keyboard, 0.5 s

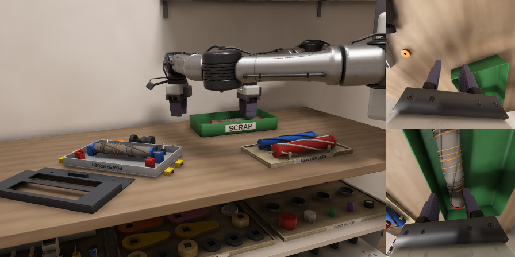R 200 279 1219, 0 100 0, -25 0 97, 51. L -59 254 1144, 0 100 1, 34 -1 94, 39. Base. Camera 352, -1 27 96, 100 3 0

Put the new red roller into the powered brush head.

R> d63 r7 s95 q2 z11
